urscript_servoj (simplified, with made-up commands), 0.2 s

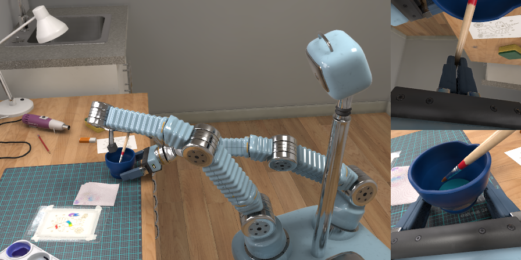R joints -84 74 -39 50 60 19 146, 364 550 24, 37 85 -39, 92 -40 1, 90. L joints 69 7 23 65 34 92 -86, 433 516 138, 59 -50 -63, 64 77 0, 8. Torso joints 234. Camera -893 824 902, 80 -34 -50, -39 -92 0
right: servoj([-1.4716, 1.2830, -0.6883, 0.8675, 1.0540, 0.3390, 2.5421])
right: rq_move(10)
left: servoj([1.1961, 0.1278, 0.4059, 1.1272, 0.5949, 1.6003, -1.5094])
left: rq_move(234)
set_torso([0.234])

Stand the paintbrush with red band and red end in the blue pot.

right: servoj([-1.4716, 1.2841, -0.6898, 0.8663, 1.0535, 0.3416, 2.5456])
right: rq_move(17)
left: servoj([1.2518, 0.1215, 0.3813, 1.1952, 0.6756, 1.5966, -1.6031])
left: rq_move(255)
